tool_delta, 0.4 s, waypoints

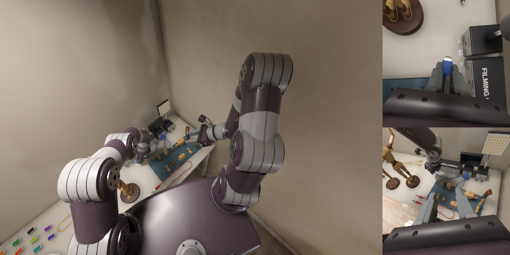R -6 600 358, -75 63 20, 26 0 97, 41. L -321 846 346, -35 91 -21, -52 0 86, 20. Base. Camera 917, 0 82 57, 100 0 0

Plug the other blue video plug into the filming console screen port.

R500500500 L474527464477505550480 B500500500
